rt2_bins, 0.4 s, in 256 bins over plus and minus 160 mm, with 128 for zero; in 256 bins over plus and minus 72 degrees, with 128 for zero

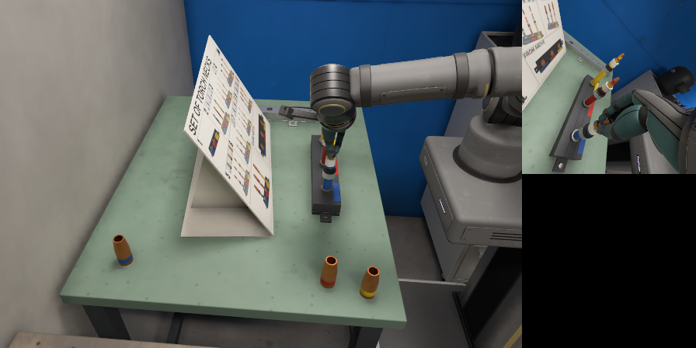R 422 92 149, 0 0 -100, -37 -93 0, 4, tips 13 31 105, 20 46 106, 6 47 106. Base. Camera 506 747 627, 7 -76 -64, -100 -9 0

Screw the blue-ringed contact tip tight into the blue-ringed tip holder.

0 127 128 129 128 128 209 209 128 123 128 128 134 128 128 133 128 128 128 128
